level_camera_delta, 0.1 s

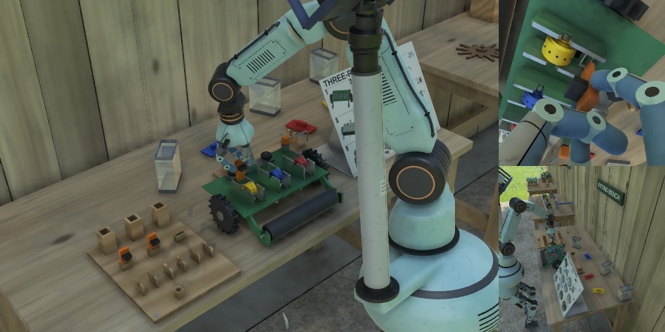R -55 894 1377, 8 99 12, -63 -4 77, 29, tips 0 28 103, 17 8 147, -18 8 147. Base. Camera 1054, -2 55 84, 100 4 0

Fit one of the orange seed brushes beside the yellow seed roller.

R500509500499500500485t500500500i492499497m508498497 B500500500
